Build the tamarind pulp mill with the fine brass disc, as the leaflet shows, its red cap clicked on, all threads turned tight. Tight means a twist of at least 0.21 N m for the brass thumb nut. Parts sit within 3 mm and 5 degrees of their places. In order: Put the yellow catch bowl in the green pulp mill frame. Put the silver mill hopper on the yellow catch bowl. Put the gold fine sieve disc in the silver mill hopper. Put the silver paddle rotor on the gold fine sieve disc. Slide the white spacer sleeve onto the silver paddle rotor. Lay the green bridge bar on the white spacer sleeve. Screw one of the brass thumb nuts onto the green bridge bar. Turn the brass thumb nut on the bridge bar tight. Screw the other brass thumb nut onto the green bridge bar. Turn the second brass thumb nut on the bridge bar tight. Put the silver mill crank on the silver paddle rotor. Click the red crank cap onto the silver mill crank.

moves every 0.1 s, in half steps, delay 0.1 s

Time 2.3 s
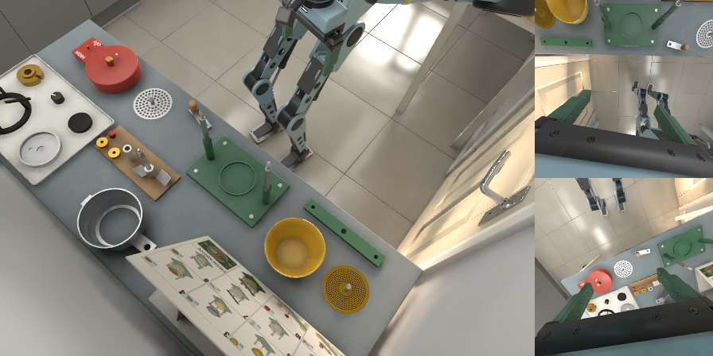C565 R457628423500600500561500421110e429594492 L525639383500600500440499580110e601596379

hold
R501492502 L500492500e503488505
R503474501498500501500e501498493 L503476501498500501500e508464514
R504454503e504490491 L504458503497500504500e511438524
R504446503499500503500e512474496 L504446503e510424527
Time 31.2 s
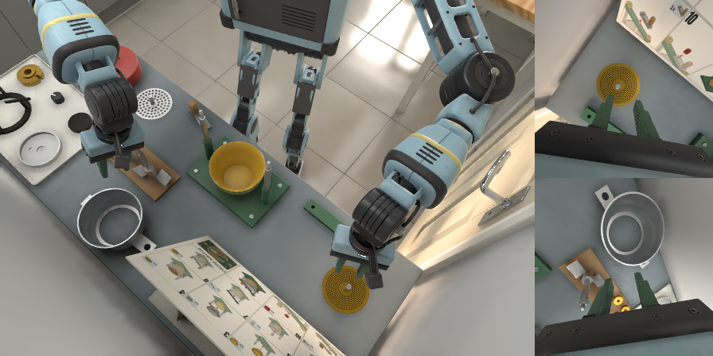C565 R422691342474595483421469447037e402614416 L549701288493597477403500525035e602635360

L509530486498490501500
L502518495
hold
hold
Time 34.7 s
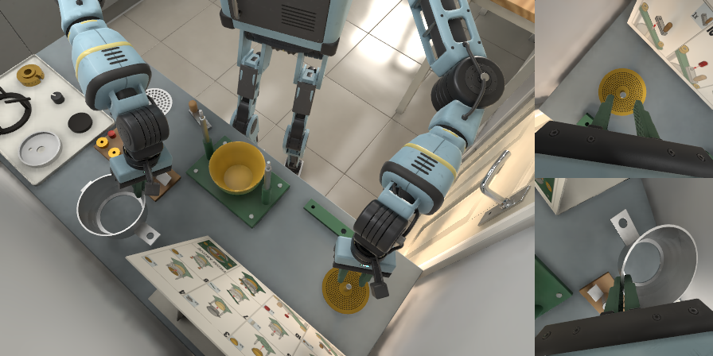C565 R439693331475595483421470446004e416618406 L551706285494597475402499519035e599637360

R568426529499502503500e511450494
R572428532499504503500e519450492 Le502494499
R574432533e523456492
R576434532500502500500e526460493
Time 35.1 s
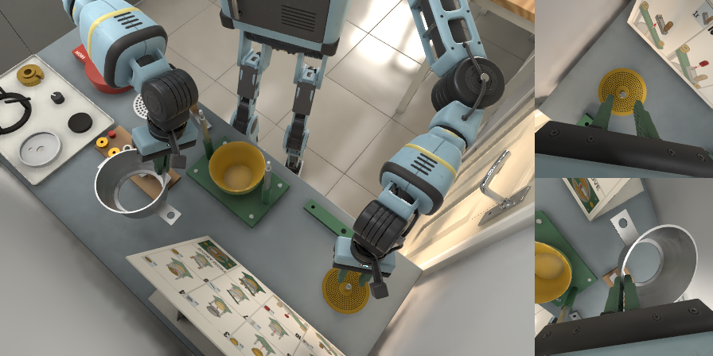C565 R454677338474595484420470448004e419608404 L551706285495597476402499519035e599637360

R578442535500502500500e532464492 L501502502
R581444536498502501500
R583448537498504501500
R584456539
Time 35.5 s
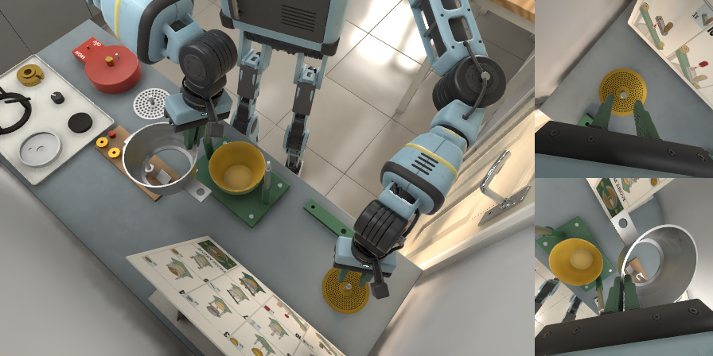C565 R471664346474595484419470449004e425599403 L551706285494597475402499519035e599636360

R586454538500502500500
R583454537498502501500
R581458536499502503500
R569468531499502503500
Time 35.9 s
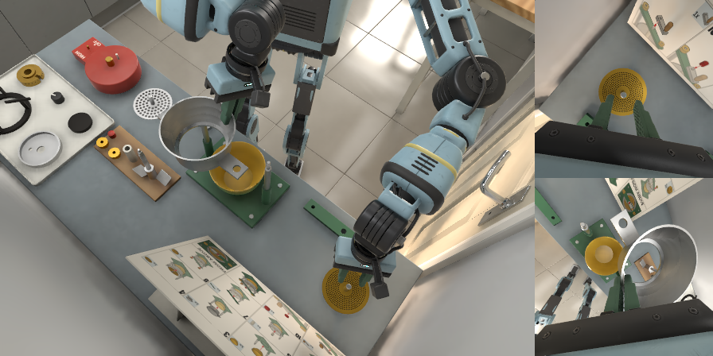C565 R489654354474595485418470451004e436594400 L551706285494597475402499519035e599637360

R553482524500502500500
R530502513
R513518507
R504516503
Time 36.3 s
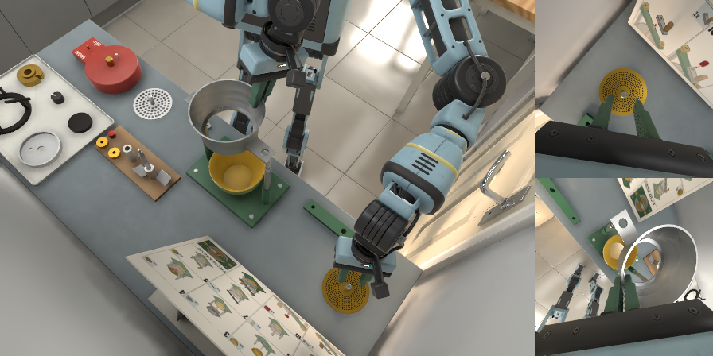C565 R501650360474595485417470453004e445592399 L551706285494597475402499519035e599637360

hold
hold
R500498500499500503500
hold
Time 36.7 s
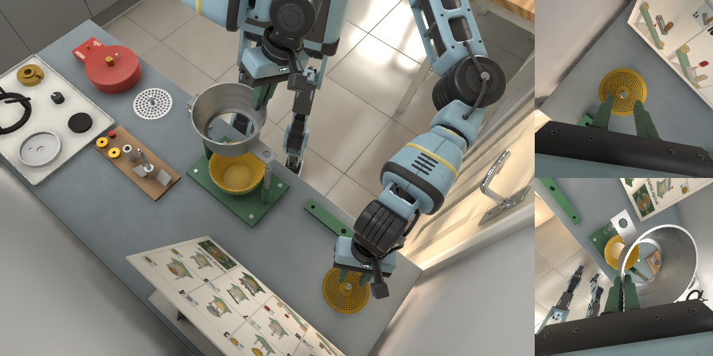C565 R502652360474595485417470452004e445593399 L551706285494597475402499519035e599637360

R501502497
R503506496
R504508498
R504508498497500504500
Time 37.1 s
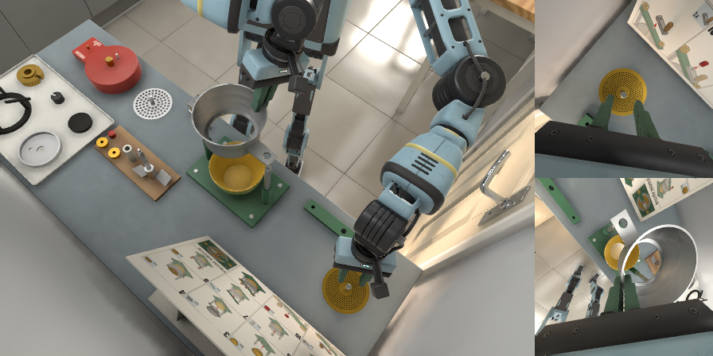C565 R502653360473595485417470452004e446593398 L551706285494597475402499519035e599637360

R503508496
R503508496
R501508497
R500508500
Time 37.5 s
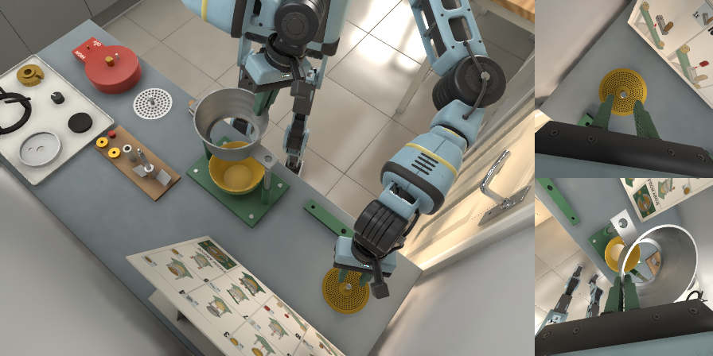C565 R503656359472595485418469453004e447595398 L551706285494597475402499519035e599637360

R500508500
R500510500
R500510500
R501510502
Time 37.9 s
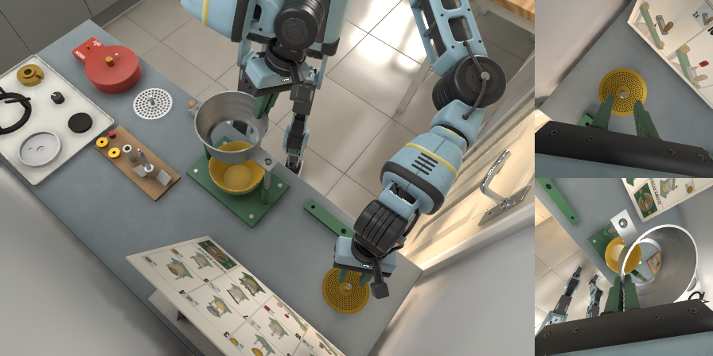C565 R503658359473595485418469453004e448596398 L551706285494597475402499519035e599637360

R501508502
R500508500
R500508500
R500510500
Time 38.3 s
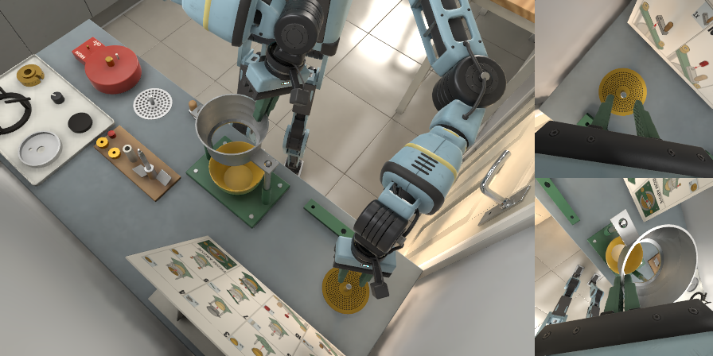C565 R503661359473595485418469453004e448597397 L551706285494597475402499519035e599637360

R500510500
R500510500
R500508500
R500508500
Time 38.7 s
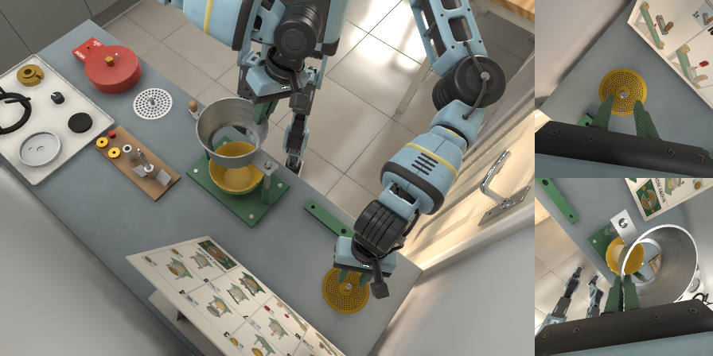C565 R503663359472595485418469453004e448598397 L551706285494597475402499519035e599637360

R500508500
hold
hold
hold
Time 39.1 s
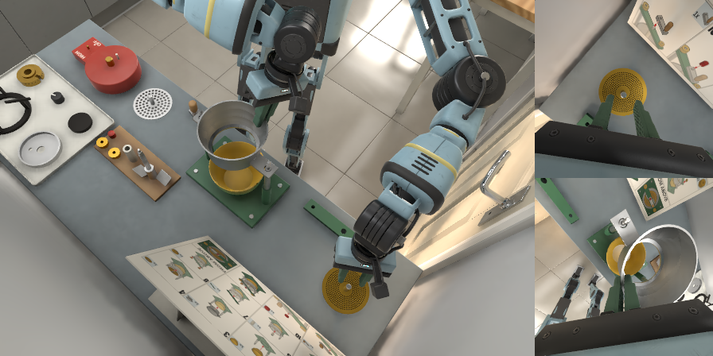C565 R503665359473595485418469453004e448600397 L551706285494597475402499519035e599637360

R500498500
R500502500
R500514500
R500526500
R500542500
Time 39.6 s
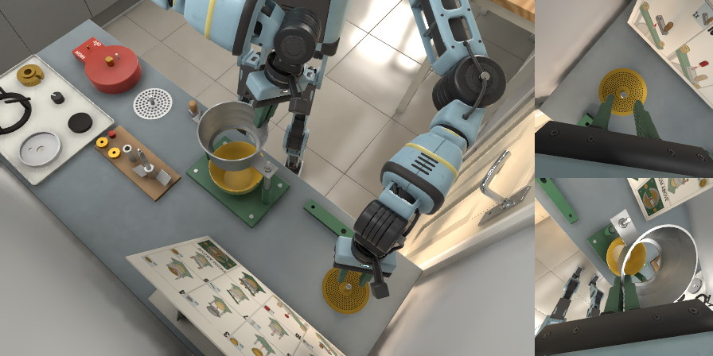C565 R503667359473595485418469453004e448600397 L551706285494597475402499519035e599637360

R500552500
R500556500
R500554500
R498546501
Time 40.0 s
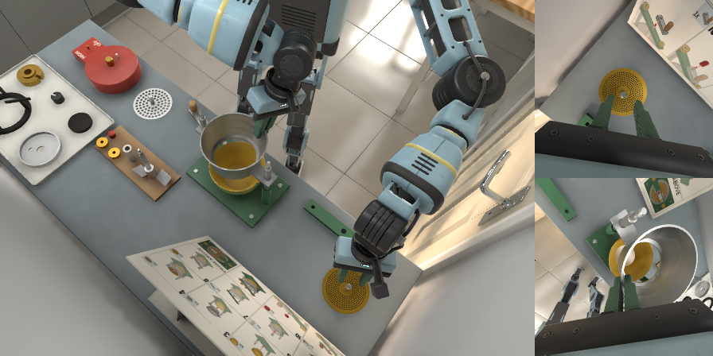C565 R503678359473595485418469453004e449606396 L551706285494597475402499519035e599637360

R498536501
R500524500
R500516500
hold
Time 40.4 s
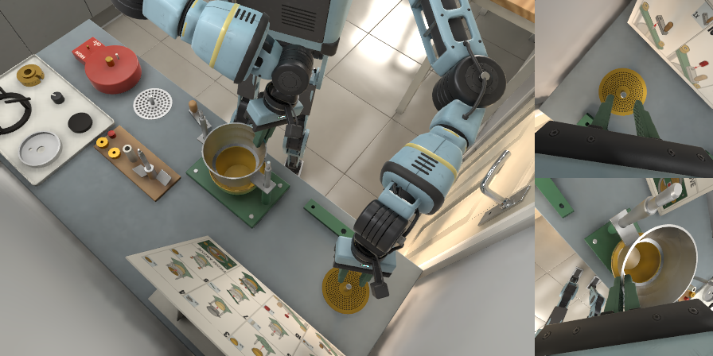C565 R503687359473595485418469453005e450612395 L551706285494597475402499519035e599637360

R500500500
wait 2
R500502500501498497518
hold
R500502500500500500500
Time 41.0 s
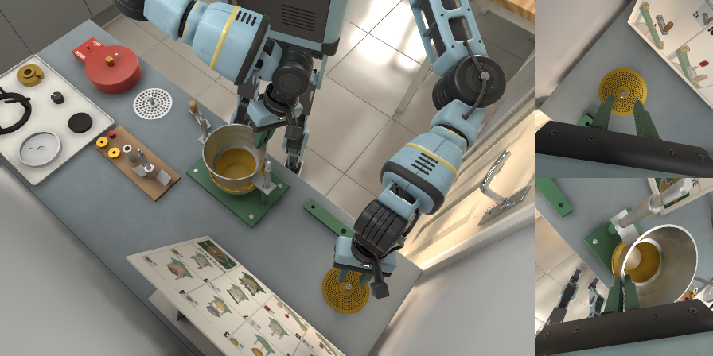C565 R503687359473595485418469452006e449612395 L551706285494597475402499519035e599637360

hold
R501494502
R506478503
R510462506
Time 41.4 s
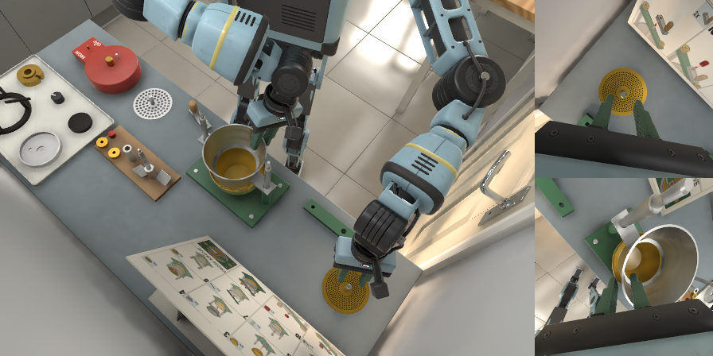C565 R503687359473595485418469452022e449612395 L551706285494597476402499519035e599637360

R506444508
R492436506502498499504
R461442498503494494500
R428450493504492491505
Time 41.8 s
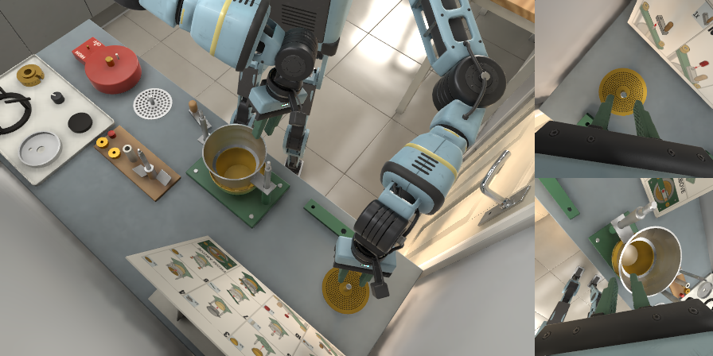C565 R504676360474595485418470452026e448606396 L551706285494597475402499519035e599637360

R410452489506492490500
R408452488509490491504
R408452488509490491500
R413456490507490492500e422480537
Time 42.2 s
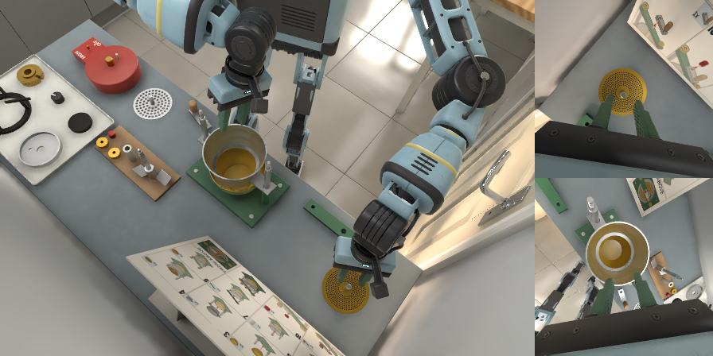C565 R486665358482598487420478445035e428600401 L551706285494597475402499519035e599637360

R427468491505492493500e440486532
R444482494505496493500e459496524
R459492495504496495500e471502518
R463508495504496498500
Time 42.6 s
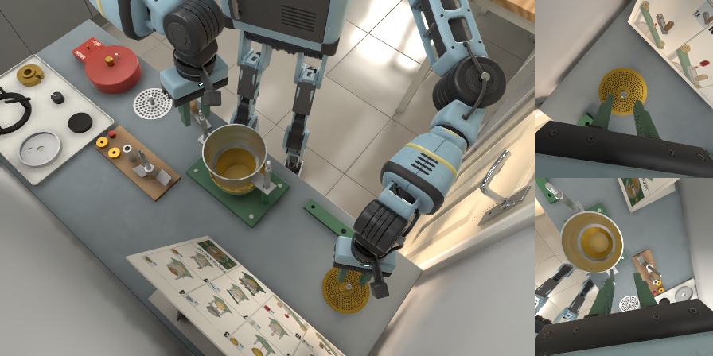C565 R469658356489599491422485439035e415598408 L551706285494597475402499518035e599637360

R452532494504496495500
R433546493505494493500
R420558491507492492500
R416564491507490492500
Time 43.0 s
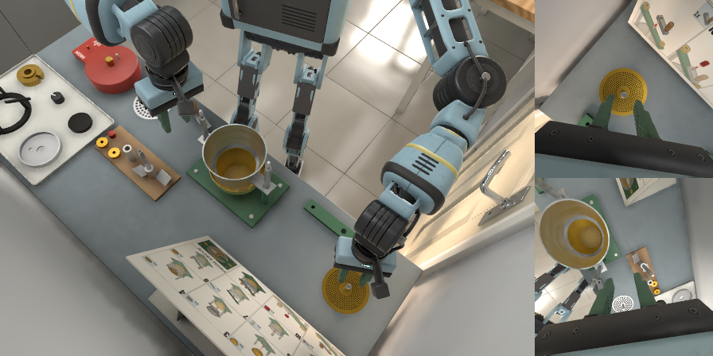C565 R458663355493600494424491436035e407602413 L551706285494597475402499519035e599637360

R418564492506490494500
R426556492506492494500
R444540494504496495500
R464526497503496496500
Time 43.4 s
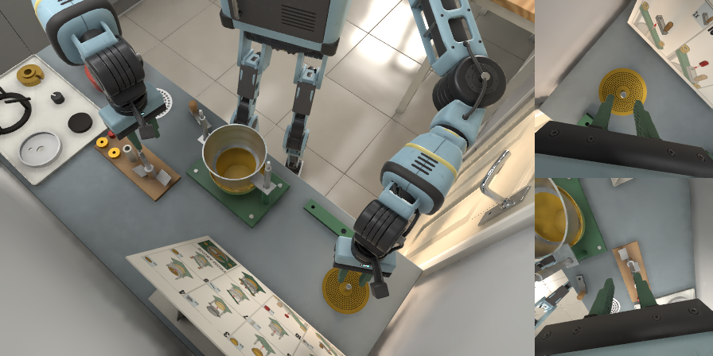C565 R441677353499600499428498430035e400611418 L551706285494597475402499519035e599637360

R483512498
hold
hold
hold
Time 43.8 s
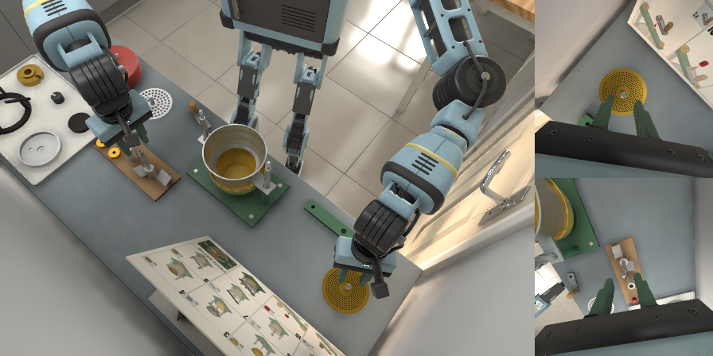C565 R436680352501600500430501429035e398614419 L551706285494597475402499519035e599637360

L500516496
L500530491
L502538490
L499538489498500501500
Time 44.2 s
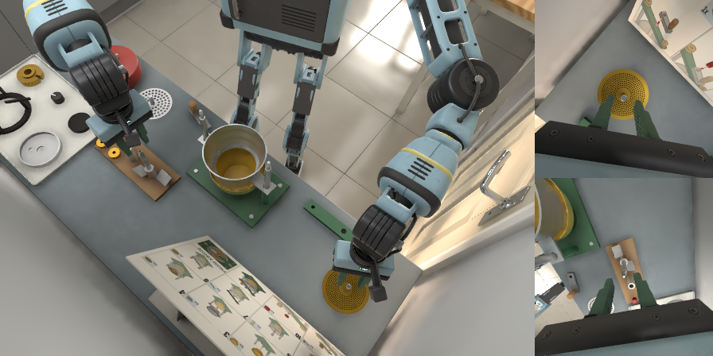C565 R436680353500600500430500429035e398614419 L551710284494597476402499518035e597638360

L500534491
L498526492
L500514496
L499504498
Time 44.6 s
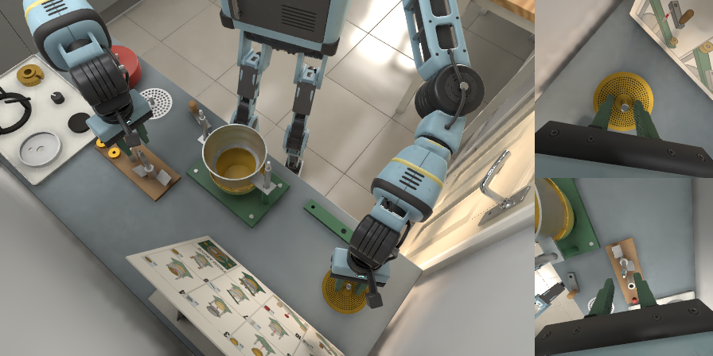C565 R436680352500600500430500429035e398614419 L551717282494597475402499518035e592642360

hold
L500500500500500500465
hold
hold
hold
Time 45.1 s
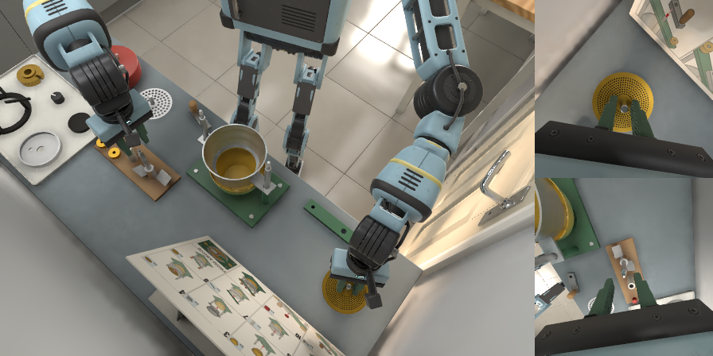C565 R436680352500600500430500429035e398614419 L551718282494597475402498518016e592642360

hold
hold
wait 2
L498484501
L497464504
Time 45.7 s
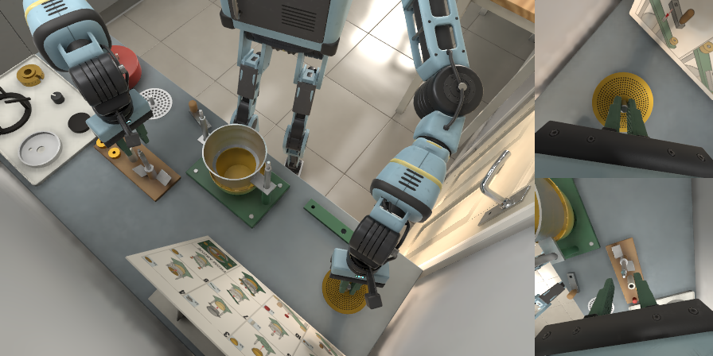C565 R436680352500600500430500429035e398614419 L551717282494597475402498518011e592642360

L487438514
L476424527500502500500e535462497
L463420540500506500500e530460497
L454422550e524466498
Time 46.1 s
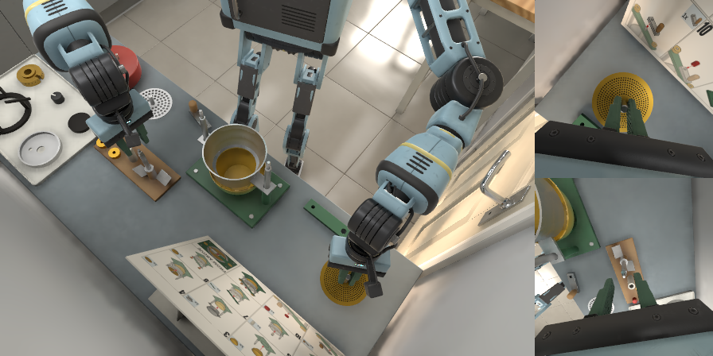C565 R436680352500600500430500429035e398614419 L547703286494596475402499520011e598637359

L450424552501506502500e517470498
L449428552503506501500e510472497
L449424552500506500500e502470495
R500500500 L450424554500506500500e497470495
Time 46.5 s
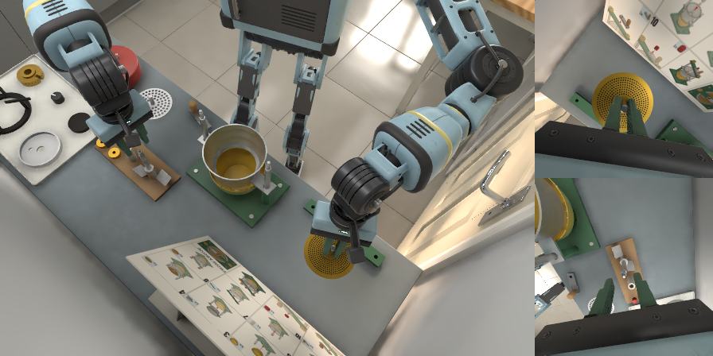C565 R436680352500600500430500429035e398614419 L536686298492597475403499524011e602630359

L449422552500506500500e492470493
L449424552503506501500e484470491
L447428553503506501500e479470491
L445428554500506500500
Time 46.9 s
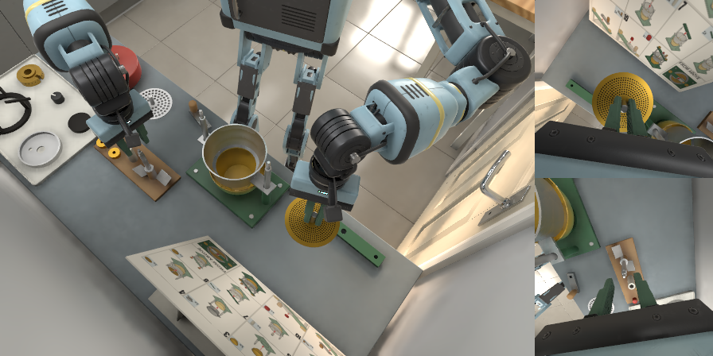C565 R436681352500600500430500429035e398614419 L526670310491597476404499529011e600623357

L442438561500506500500
L437448565500506500500
L435458569500508500500
L432470573500508500500
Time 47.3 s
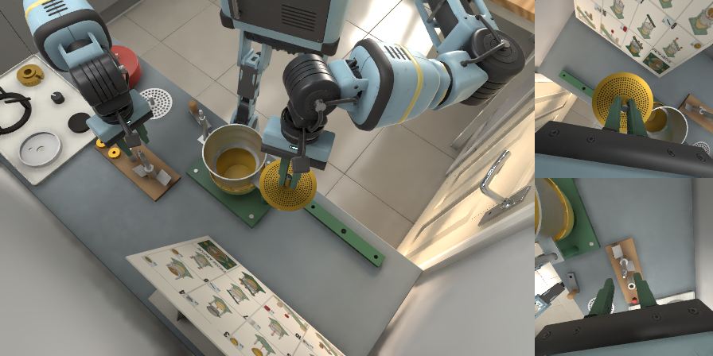C565 R436681352500600500430500429035e398614419 L513657324490597476406499533011e594618355

L429484575500508500500e445486491
L427494575500508500500e442490493
L431504575500508500500e439498496
L436512571500508500500e441504500
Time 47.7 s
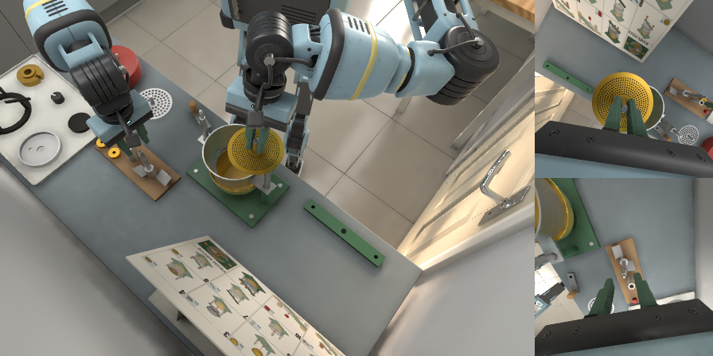C565 R436681352500600500430500429035e398614419 L497654341489597476408499539011e581615354

L450538554500506500500e453518500
L467564536500504500500e471534502
L484580517e490544503
L496580505501502502500e502542504
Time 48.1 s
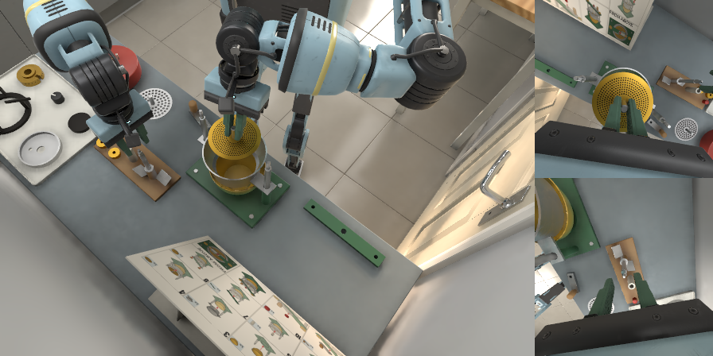C565 R436681353500600500430500429035e398614419 L488664351489597477410500543011e571619354

L501566502
L503542501
L500518500
hold
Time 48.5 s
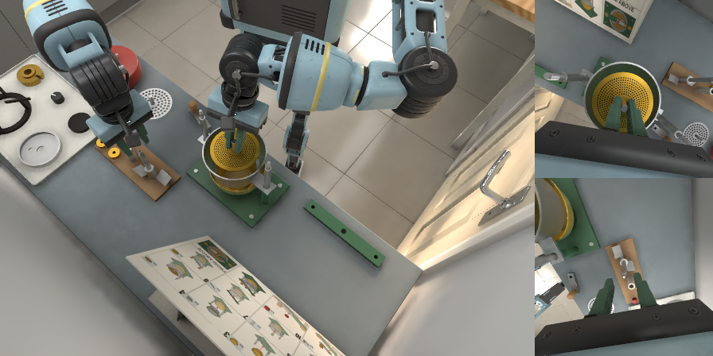C565 R436680352500600500430500429035e398614419 L488677351488597477410499543011e571627354

hold
hold
L500512500
L500528500
L500536500
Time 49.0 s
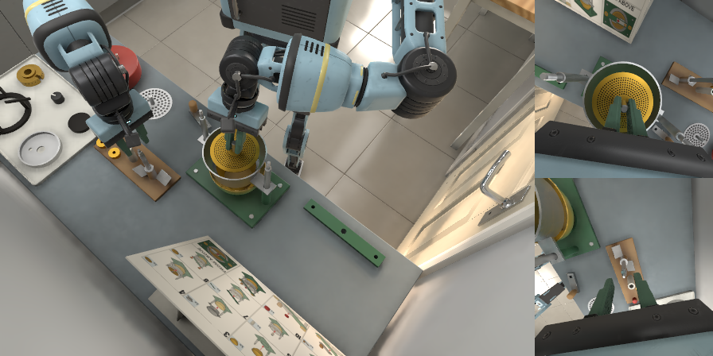C565 R436680352500600500430500429035e398614419 L488678351488597477410499543011e571628355

L499536498
L500536500
L501534502
L501532502
